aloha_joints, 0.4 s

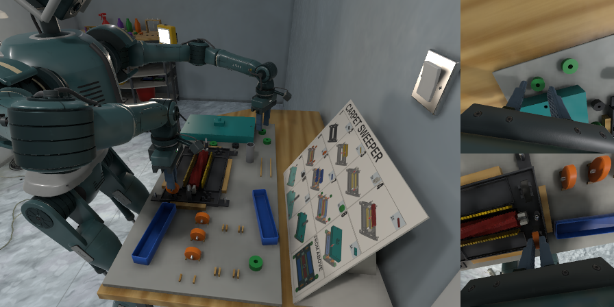R joints 105 37 -115 128 -89 71 -92, 325 -117 72, -1 0 -100, 1 -100 0, 11. L joints 81 42 -87 70 -95 85 -1, 564 293 48, 0 0 -100, -50 -87 0, 42. Torso joints 398. Base. Camera 553 -662 543, -10 83 -55, 99 12 0
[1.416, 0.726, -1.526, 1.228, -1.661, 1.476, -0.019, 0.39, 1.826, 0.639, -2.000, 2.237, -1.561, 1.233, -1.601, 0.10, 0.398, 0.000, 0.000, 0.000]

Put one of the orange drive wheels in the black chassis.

[1.417, 0.726, -1.526, 1.229, -1.661, 1.477, -0.019, 0.39, 1.796, 0.618, -2.024, 2.227, -1.613, 1.223, -1.567, 0.00, 0.398, 0.000, 0.000, 0.000]
